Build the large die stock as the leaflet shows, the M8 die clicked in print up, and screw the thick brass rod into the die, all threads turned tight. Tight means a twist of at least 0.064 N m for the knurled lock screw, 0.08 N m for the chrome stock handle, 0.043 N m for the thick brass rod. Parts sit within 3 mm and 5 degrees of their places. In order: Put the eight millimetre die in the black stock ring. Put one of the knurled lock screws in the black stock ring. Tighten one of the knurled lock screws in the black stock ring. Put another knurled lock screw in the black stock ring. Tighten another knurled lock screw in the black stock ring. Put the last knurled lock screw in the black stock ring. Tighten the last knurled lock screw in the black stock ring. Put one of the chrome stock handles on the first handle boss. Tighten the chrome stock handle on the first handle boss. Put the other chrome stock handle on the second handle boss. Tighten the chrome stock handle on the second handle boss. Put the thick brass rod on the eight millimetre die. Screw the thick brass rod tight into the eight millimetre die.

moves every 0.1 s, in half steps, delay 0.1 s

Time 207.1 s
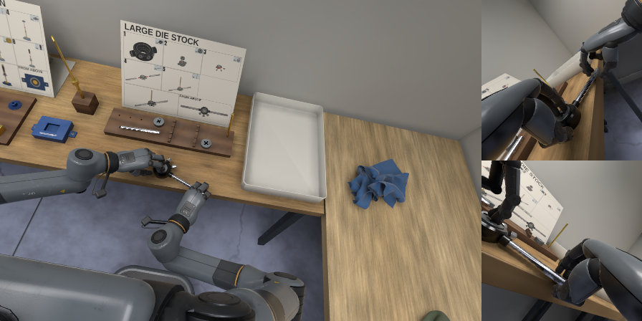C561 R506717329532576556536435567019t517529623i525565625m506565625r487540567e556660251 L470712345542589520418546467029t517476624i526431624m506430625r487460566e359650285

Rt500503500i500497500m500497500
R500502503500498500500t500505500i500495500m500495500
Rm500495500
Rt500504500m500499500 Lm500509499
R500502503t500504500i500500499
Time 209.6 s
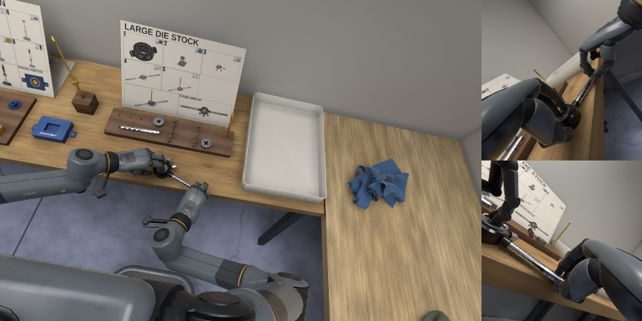C561 R506716329527581552537441571007t516536623i525560624m506560624r487542556e558659251 L470712345542589519418546467029t517476624i526431624m506431624r487460566e359650285

R504498507469500515500
R504498507466500518500e522480505
R505498509463500521500 Lm500510499
R505500509458500522500
R505500509458500522500
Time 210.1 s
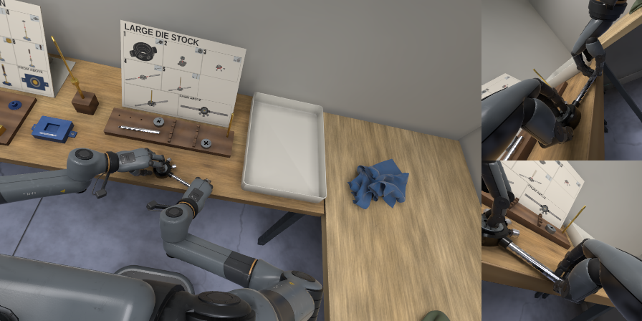C561 R506716330512596524544473585007t516535623i525559624m506559624r487542556e563654251 L470712345542589520418546467029t517476624i526431624m506431624r487460566e359650285

R505502509460500520500
R505502509463500518500e512482521
R504504507467500517500
R502504506471500516500t506535482m500485493r500501500
R502504506475500513500
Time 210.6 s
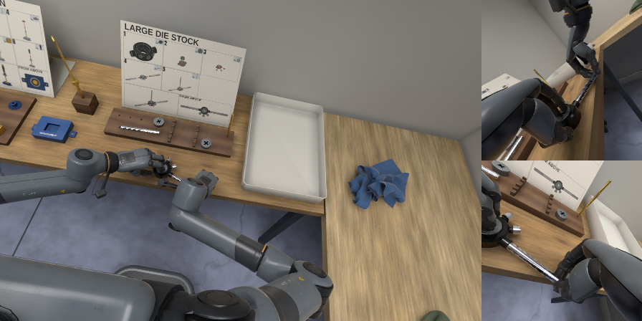C561 R507715331495599490546511588006t516536623i525558624m506558623r487542556e566650255 L470711345542589520418546467029t517476624i526431624m506430625r487460566e359650285

R501506504484500508500 Lm500510498
R500506503493500504500
hold
hold
Rt504524489i499488495m500488494
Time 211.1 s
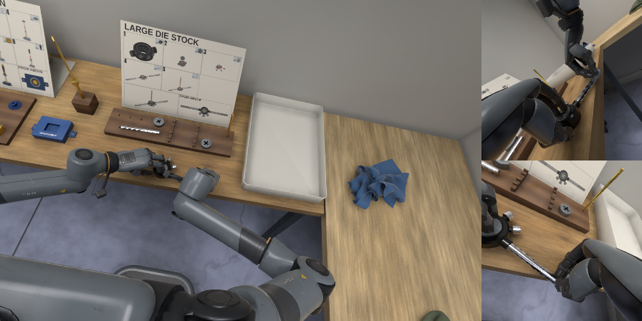C561 R507715331490598481545522587000t517545620i524554623m506556623r486543556e567649257 L470711345542589520418546467029t517476624i526431624m506430625r487460566e359650285

Rt503515493i499492497m500491495r500500501
Rt502510496i500495498m500493497r500499501 L494526499
Rt502508497i500496498m500495497r500499502 Lm500511498
Rt501498500i500503500m500501499r500499504
Rt500487503i501509502m500508501r500498508
Rt500483504i501511502m500511502r500498508
Rt500482504m500511503r500499505
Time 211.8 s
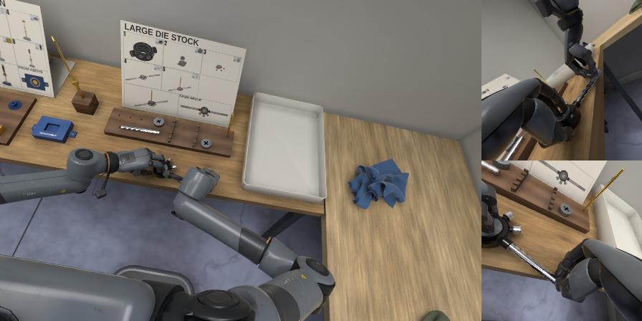C561 R507715331490598481544522587003t517540621i525559624m506559623r487541563e567649257 L470711345542589520418546467029t517476624i526431624m506430624r487460566e359650285

Rt500486502m500505501r500500502
Rt500496500m500501500r500500501
Rt500501500i500501500
hold
Rt500502500
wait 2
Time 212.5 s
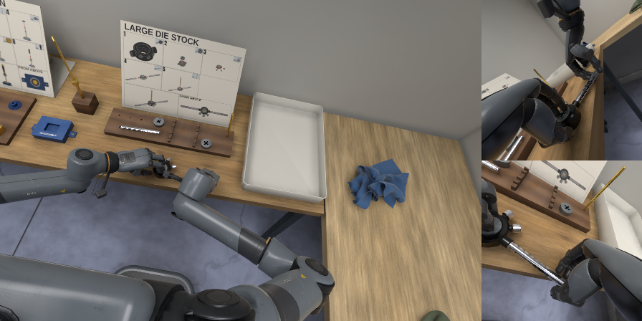C561 R507716331490598481545522587023t517527624i525566625m506566625r487540567e567649257 L470712345542589520418546467029t517476624i526431624m506431624r487460566e359650285

R500502500512502493500
R499502498526502484500
R496504495539500478500
R496506493550500472500e489520478
R495506491555500470500e482522481 Lm500509499
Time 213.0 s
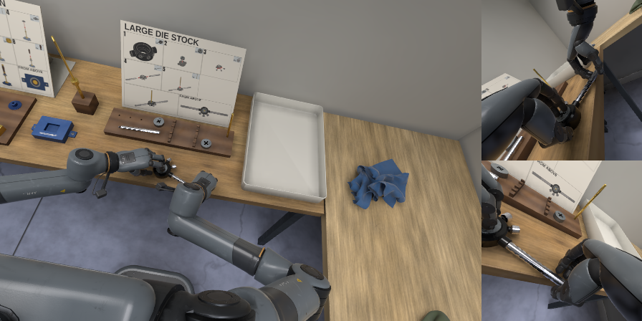C561 R507716330503600503546496588023t517527624i525566625m506566625r487540567e566651254 L470712345542589520418546467029t517476624i526431624m506431624r487460566e359650285

R492506491555500470500e474528485
R494508492554500471500e471530493
R495508494551500474500e469528500
R495508497537500479500e473520502
R496506498525500487500t500504500i500498500m500497500e480514504
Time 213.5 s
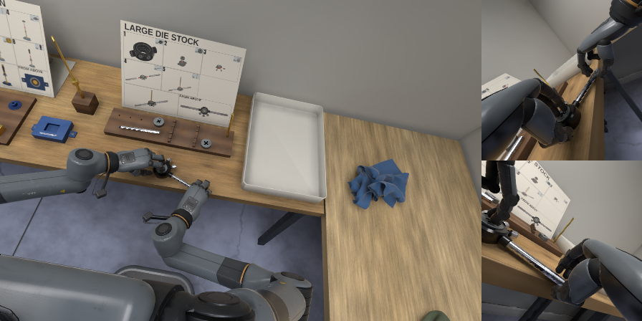C561 R506716329528582550538443573023t517527624i525566625m506566625r487540567e559658251 L470712345542589520418546467029t517476624i526431624m506431624r487460566e359650285

Rt500506500i500495500m500495500
R501502502503500497500m500495500 Lm500509499
Rt500505500i500495500m500495500
Rt500505500i500495500m500495500
Rt500505500i500499500m500499500
Rt501508498i500496499m500496498r500500499
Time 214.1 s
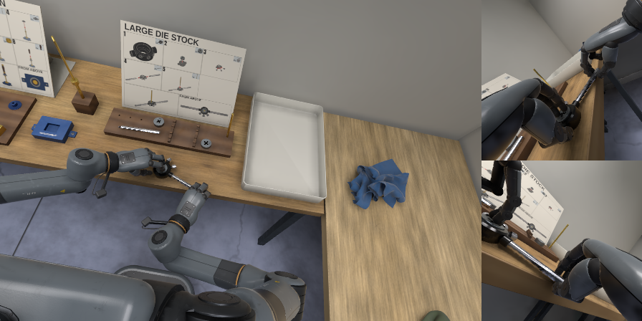C561 R506716329531576557535435567011t517533624i525561625m506561625r487540567e557660251 L470712345542589520418546467029t517476624i526431624m506431624r487460566e359650285

Rt503522491i499489496m500489494r500500497
Rt505533483i499482493m500483491
Rt505535481i498481491m500481490r500500497
Rt505535481i498480491m500480490r500500497
Rt505535482r500500497
Rr500500497
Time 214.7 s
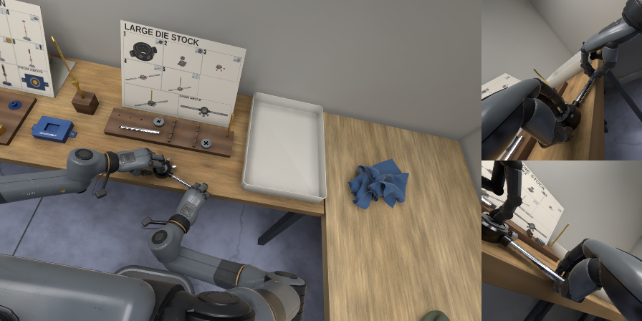C561 R506717329531576557535435568007t517536623i525560624m506560624r487540562e557660251 L470712345542589520418546467029t517476624i526431624m506431624r487460566e359650285

Rr500500497
Lm500508499
R500502503498500501500r500501498
R501500504489500506500
R502498506480500511500
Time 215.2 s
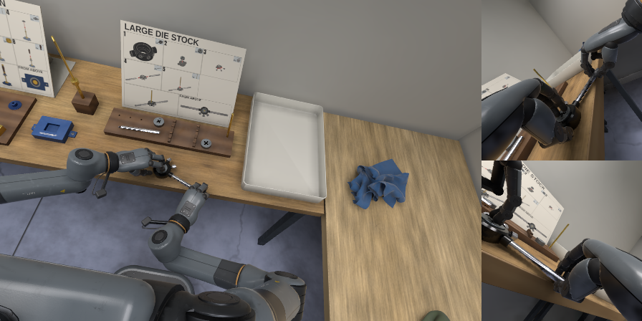C561 R506717329530577556536436568007t516536623i525560624m506560624r487541559e557660251 L470712345542589520418546467029t517476624i526431624m506431624r487460566e359650285

R504500507473502514500m500481491r500501498
R504500507466502518500
R505500509458500522500
R505500509457500523500e524476507
R505500509459500523500t506537481i499482493m500483492r500501500e520478512
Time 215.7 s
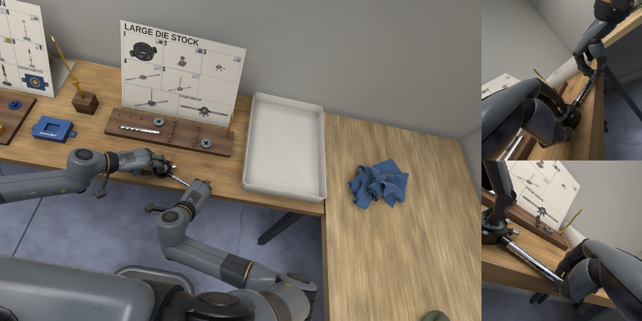C561 R506716330517594529544467583007t516535624i525558624m506559624r487542556e561656250 L470712345542589520418546467029t517476624i526431624m506431625r487460566e359650285

R505502509463500521500e515482511
R502502506467500517500i499484494m500485493e510488512
R502502506475500513500
R503504503486500509500t507540480
hold
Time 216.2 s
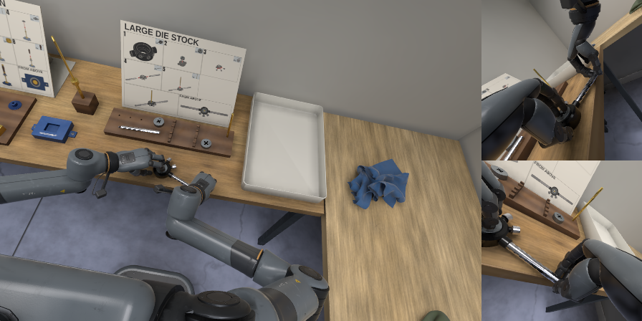C561 R507716330501600501547498588007t516534624i524557624m506557623r486543556e565652254 L470712345542589520418546467029t517476624i526431624m506431625r487460566e359650285

hold
Rt505531487i499488496m500489496
Rt501511497i500496499m500496499
Rt500499500i500501500m500501500
Rt500499500
Rt500499500i500502500m500502500
Rt500498500i500502500m500502500
Rt500494499i501506500m500506500r500499502
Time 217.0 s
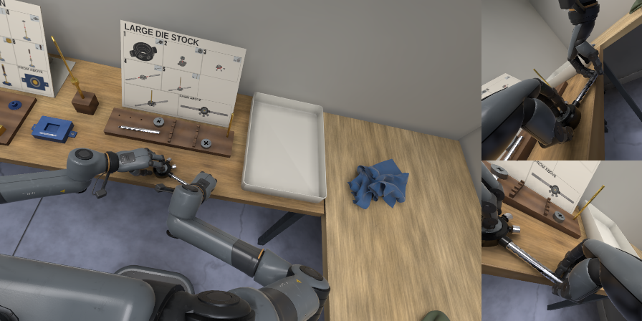C561 R507716330501600500547500588012t516531624i525560624m506559624r486543556e565652254 L470712345542589520418546467029t517476624i526431624m506431624r487460566e359650285

Rt501493499i501508500m500509500r500499505
Rt501496499i501506500m500507500r500497506
Rt500499500i500502501m500502501r500498506
R500500503496500501500t500501500r500499505
R501502507485500507500i500499500r500500504
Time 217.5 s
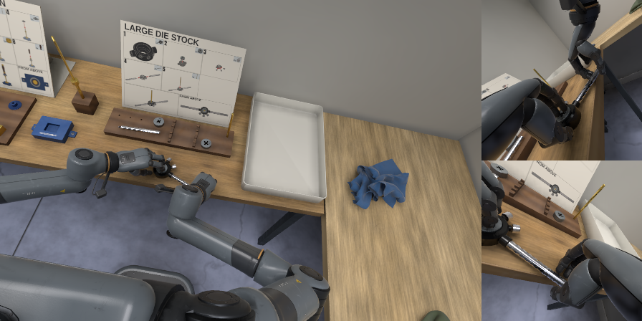C561 R507716330501600500547500588026t517525623i525567624m506568624r487540563e565652253 L470712345542589520418546467029t517476624i526431624m506431624r487460566e359650285

R503502510475500513500t500501500
R505502519479492512500t500501500
R507502528489482506500
R510502534503474500500i500502501
R513502541513468497500i500503501
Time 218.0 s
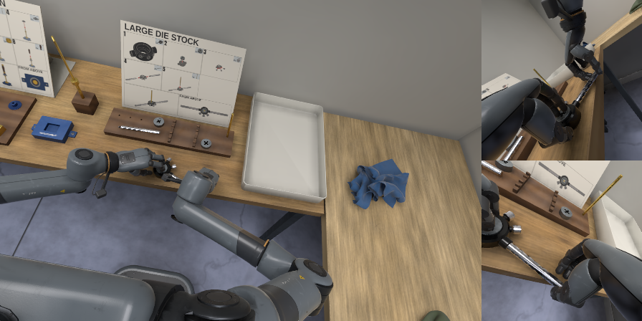C561 R507716333494599485541516590024t517525624i525564624m506566624r487540566e567649257 L470712345542589520418546467029t517476624i526431624m506431624r487460566e359650285

R513502544515466496500t501503500
R512502542515468496500e513478510 Lm500507500
R511502538515472496500t501504499
R510504531513478497500
R507502521507488499500t500505499i500499500
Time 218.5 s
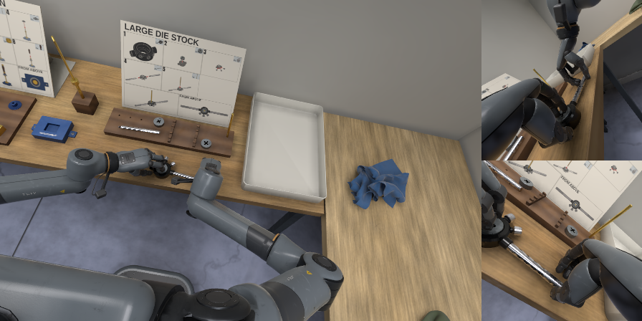C561 R510716343501600497512503599025t517525624i525567625m506566624r487540566e570644259 L470711345542589519418546467028t517476624i526431624m506432624r487460566e359650285

Lm500505500
hold
hold
Lm500505501
R497504497502504499500t499502500i500499500
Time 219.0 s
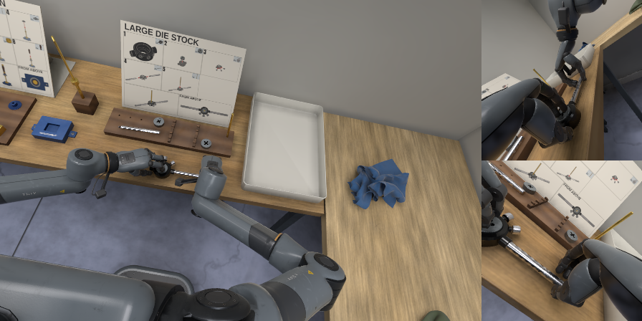C561 R511716345501600500507500600022t517528623i525566625m506566624r487540566e570643259 L470711345542589519418546467028t517476624i526431624m506432624r487460566e359650285

R492504481506516498500t500506499i500496499m500497499r500500499 Lm500504501
R488504466512526495500t501513497i499493498m500494498r500500497
R487502459515532496500t500499500i500499500m500499500r500500501
R486502455515534496500r500500501 Lm500503501
R484502456516534494500t499493502i500502501m500501501e473536470
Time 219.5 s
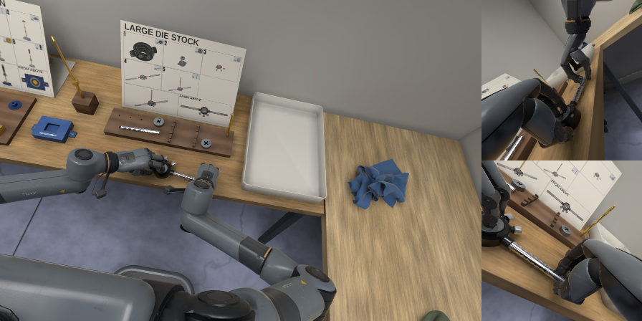C561 R509716338505599509527490596014t517534622i525564624m506564624r487540566e568649253 L470711345542589520418546467028t517476624i526431624m506432624r487460566e359650285

R485504460518532493500e471534474
R489506468525524490500e472532479
R491508476534514482500m500498500e473528483
R494510487546506475500t500501499e471526490
R495508494550502472500i500499499m500497499e472522497
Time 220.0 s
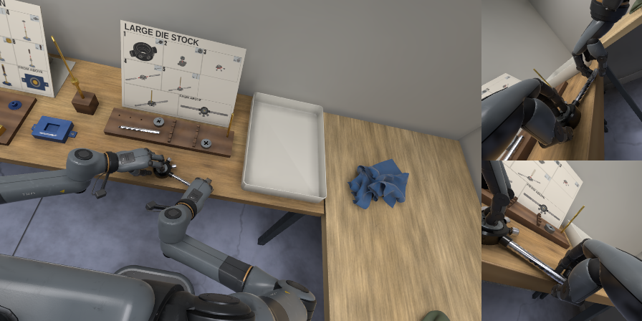C561 R506716330519592533544462581021t516528624i525566625m506566625r487540566e560658246 L470712345542589520418546467029t517476624i526431624m506430625r487460566e359650285

R496508495541500477500e477518503
R496506498527498486500
Rm500498499
R500504503502500499500
Rm500498499
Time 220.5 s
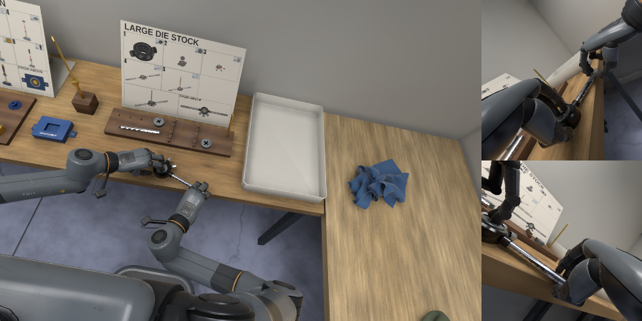C561 R506716329531576556536436567019t517529623i525565624m506565625r487540566e555662247 L470712345542589520418546467029t517476624i526431624m506430625r487460566e359650285

hold
hold
R504502505500496500500 Lm500506500
R505502506500492500500t500501501i500499501m500499500
R502502506498494501500t500503500i500496500
R501502504t500504500m500501500
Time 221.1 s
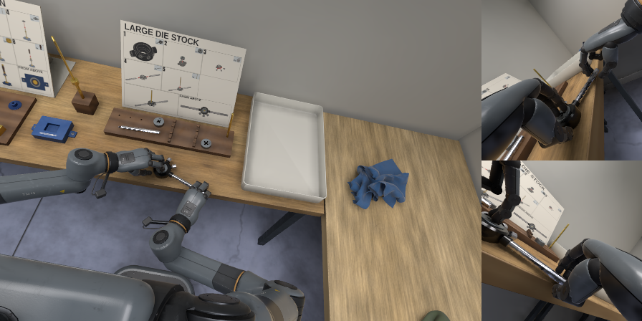C561 R506717329530576557534435568019t517529623i525565624m506564624r487540566e556661247 L470712345542589520418546467029t517476624i526431624m506430625r487460566e359650285

Rt500505500i499494500
Ri500499500
Rt500504500
Rt500502500
Rt501512496i499490497m500494498r500500499 Lm500506499
Rt503525489i499482494m500488495r500500497
